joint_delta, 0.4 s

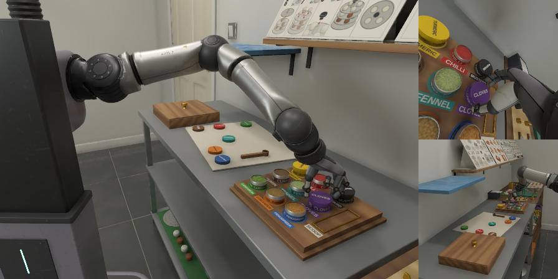R joints 142 70 -109 81 -70 54 92, -84 -689 62, 0 0 -100, 12 -99 0, 56, tips 13 4 105, 20 73 105, 5 73 106, -9 36 47. Torso joints 709. Base. Camera -619 -427 416, 92 1 -38, 1 -100 0

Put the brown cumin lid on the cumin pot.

R505374542640478521389506t500497500i500504500m501504500r500498506 B500500500
